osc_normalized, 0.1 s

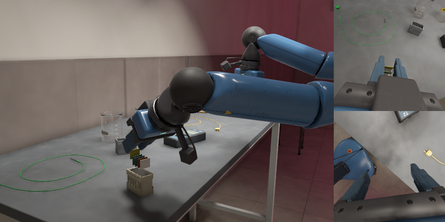R 498 11 121, 7 4 -100, 97 -23 6, 94. L 415 498 103, 79 1 -61, 1 -100 -1, 25. Base. Camera -133 842 302, 77 -61 -19, -62 -78 0

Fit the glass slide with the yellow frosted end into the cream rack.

[0.000, 0.000, 0.000, 0.000, 0.000, 0.000, -1.00, 0.001, 0.000, -0.021, 0.000, 0.000, 0.000, 0.54, 0.000, 0.000, 0.000]
